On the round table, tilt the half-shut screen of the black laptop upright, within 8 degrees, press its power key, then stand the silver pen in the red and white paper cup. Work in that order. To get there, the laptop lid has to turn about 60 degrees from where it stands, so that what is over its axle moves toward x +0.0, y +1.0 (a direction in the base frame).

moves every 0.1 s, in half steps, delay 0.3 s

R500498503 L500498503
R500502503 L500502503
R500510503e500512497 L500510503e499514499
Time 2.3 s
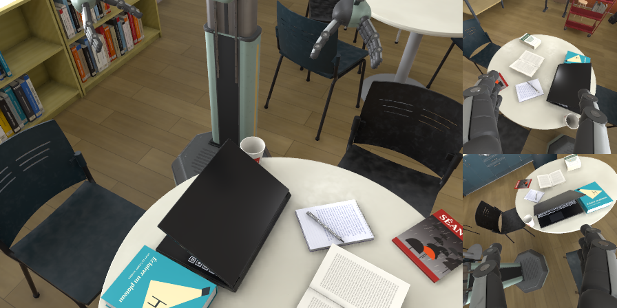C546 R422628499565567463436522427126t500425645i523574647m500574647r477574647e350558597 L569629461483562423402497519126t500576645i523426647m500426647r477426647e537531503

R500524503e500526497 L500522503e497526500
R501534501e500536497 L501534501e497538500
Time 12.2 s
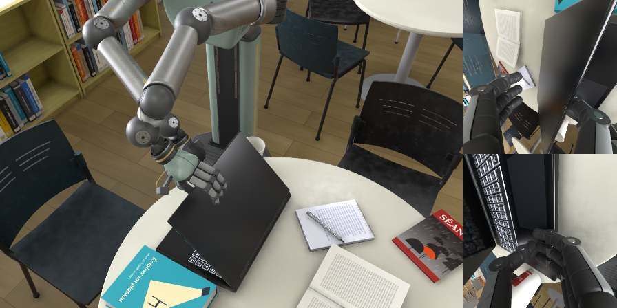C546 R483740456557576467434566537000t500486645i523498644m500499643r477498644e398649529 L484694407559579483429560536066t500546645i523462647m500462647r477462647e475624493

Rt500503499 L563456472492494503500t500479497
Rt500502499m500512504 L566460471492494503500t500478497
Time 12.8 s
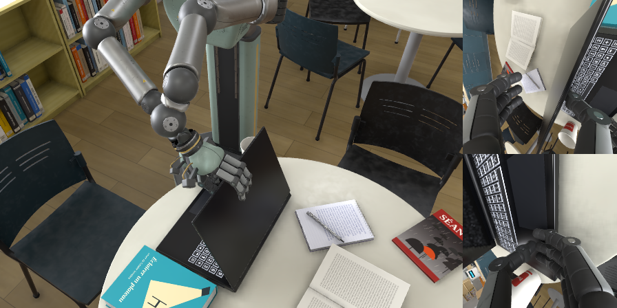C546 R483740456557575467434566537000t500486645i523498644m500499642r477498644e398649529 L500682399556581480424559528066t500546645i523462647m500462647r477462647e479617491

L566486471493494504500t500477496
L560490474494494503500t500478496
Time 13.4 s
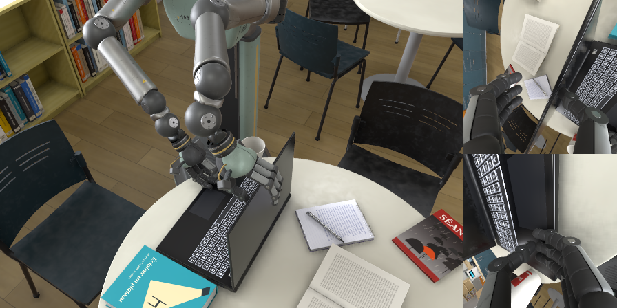C546 R483740456557575467434566537000t500485644i523498644m500499642r477498644e398649529 L517678391552582477420556521058t500539645i523462647m500462647r477462647e488615486

Lt500484497
Lt500485497
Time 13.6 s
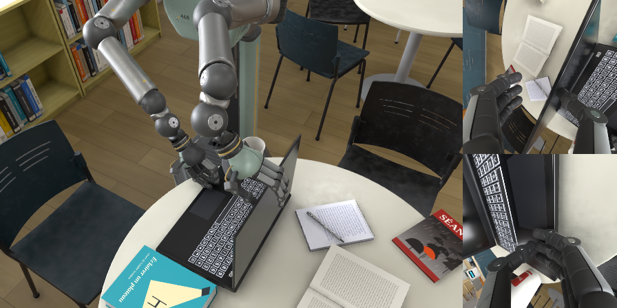C546 R483740456557575467434566537000t500485644i523498644m500499642r477498644e398649529 L519677389552582476419556519057t500537644i523462647m500462647r477462647e489615486

R501528501 L514496497
R500510503 L503480503t500486498
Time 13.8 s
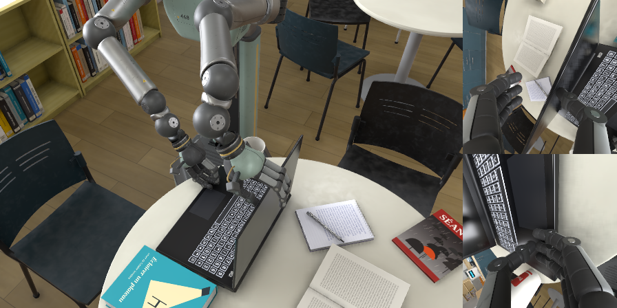C546 R483740456557575467434566537000t500485644i523498644m500499642r477498644e398649529 L520677389552582476419556519056t500536644i523462647m500462647r477462647e489615485

R497484506 L489462512497496500500t500487498
R493454507 L481452523490486502500t500489499
R488426513t500508497i500499499m500503501r500500499 L474450533480474503500t500494499
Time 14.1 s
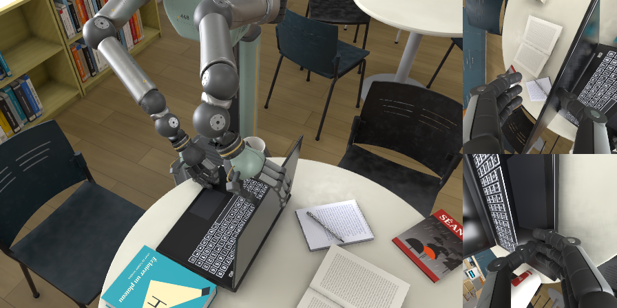C546 R483740456557575467434566537000t500485644i523498644m500499642r477498644e398649529 L520677389552582476419556519056t500536644i523462647m500462647r477462647e489615485

R461430535503506503500t500519490i500493496m500492496r500493496 L468460536473464505500t500506501
R439448552509512508500t500494501i500501501m500504501r500501501 L473474532470456505500t500512502
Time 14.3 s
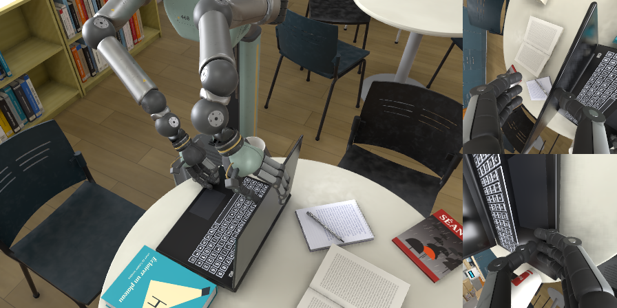C546 R483739456556576468434565537001t500486644i523502645m500504644r477502645e397648529 L519674389552582476419556518051t500531644i523462647m500462647r477462647e488613487

R436464555t500492504m500503502e447452530 L478490526470452508500t500513502
R450474549500500503500t500492505i500505503 L484498520471452511500t500509501
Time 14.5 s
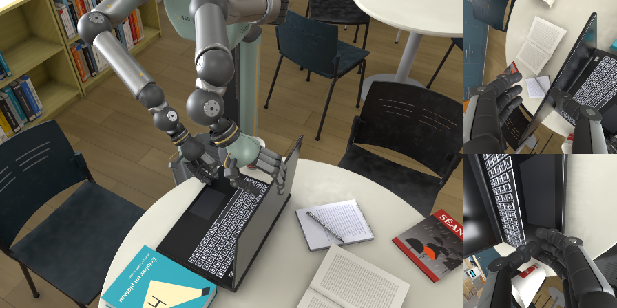C546 R482731456557576468434565537004t500488643i523503646m500510646r477503646e393643530 L517669392553581476417556506045t500525643i523462647m500462647r477462647e485610491

R468482539499494501500t500497502m500499501r500502501 L488508516471452513500
R485486527499494499500t500501500m500497500 L485512513472454515500
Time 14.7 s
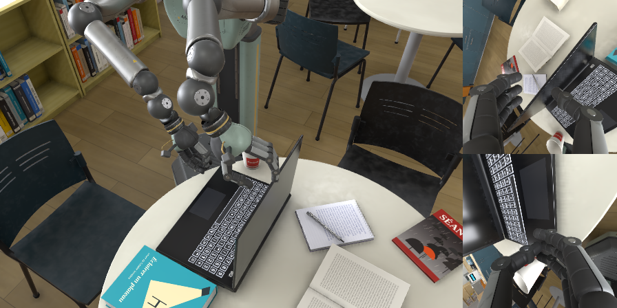C546 R475725462553578467434562542000t500494641i523499644m500509645r477500644e387637533 L513666396555580476417554486050t500531644i523462647m500462647r477462647e481608494

R493492516499496499500t500503500m500496500 L480524509472454518500
Rt500503500m500496500 L479530505472456518500
